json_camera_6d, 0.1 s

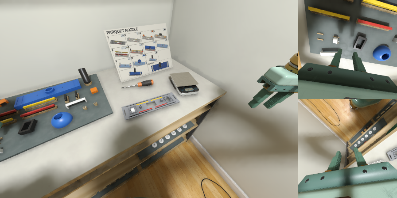R 371 16 327, 1 69 72, -100 -2 3, 40. L -535 95 328, 1 68 73, 87 -37 33, 34. Base. Head 2 47. Camera 403, 0 -69 -73
{"right": {"position": [0.371, 0.016, 0.327], "rotation": [-0.036, 0.722, -0.691, -0.999, -0.021, 0.031], "gripper": 0.040}, "left": {"position": [-0.535, 0.095, 0.328], "rotation": [-0.499, -0.633, 0.593, 0.867, -0.371, 0.333], "gripper": 0.034}, "base": [0.000, 0.000, 0.000], "head": [0.037, 0.814]}

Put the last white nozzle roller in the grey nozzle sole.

{"right": {"position": [0.371, 0.016, 0.327], "rotation": [-0.037, 0.722, -0.691, -0.999, -0.021, 0.031], "gripper": 0.040}, "left": {"position": [-0.576, 0.111, 0.327], "rotation": [-0.506, -0.632, 0.587, 0.862, -0.371, 0.344], "gripper": 0.034}, "base": [0.000, 0.000, 0.000], "head": [0.037, 0.814]}
